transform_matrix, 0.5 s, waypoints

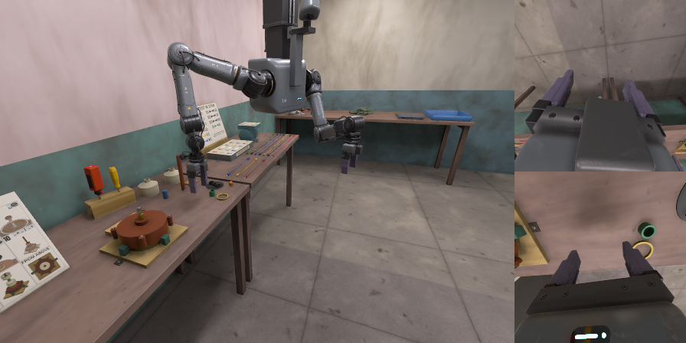R 0 -582 900, 2 -5 -100, -41 91 -6, 78. L 461 -44 949, 0 0 -100, 7 -100 0, 94. Base. Camera 890 -1097 1374, -65 66 -38, 72 70 -3
right matrix: -0.914 -0.406 0.020 0.000 -0.407 0.912 -0.053 -0.582 0.003 -0.057 -0.998 0.900; gripper: 0.078
left matrix: 0.998 0.069 0.004 0.461 0.069 -0.998 0.000 -0.044 0.004 0.000 -1.000 0.949; gripper: 0.094
base: 0.000 0.000 0.000

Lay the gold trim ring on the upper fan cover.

right matrix: -0.620 -0.785 -0.004 0.017 -0.785 0.620 -0.001 -0.467 0.003 0.002 -1.000 0.845
left matrix: 0.998 0.069 0.004 0.461 0.069 -0.998 -0.001 -0.044 0.004 0.001 -1.000 0.949
